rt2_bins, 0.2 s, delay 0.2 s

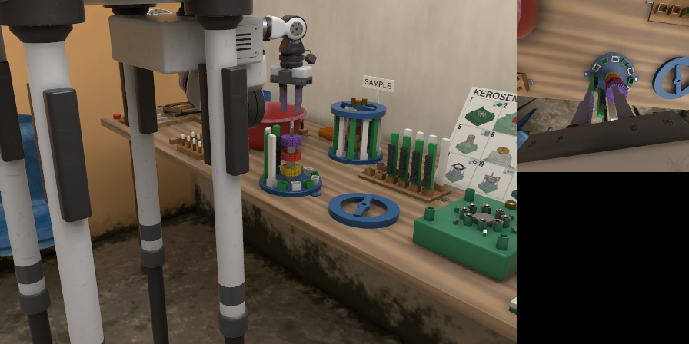R 621 239 215, 0 -1 -100, 32 -95 1, 34. Base. Camera -345 -803 558, 59 73 -35, 78 -63 0

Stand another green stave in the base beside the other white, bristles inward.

0 152 100 128 128 129 167 177 128 128 128
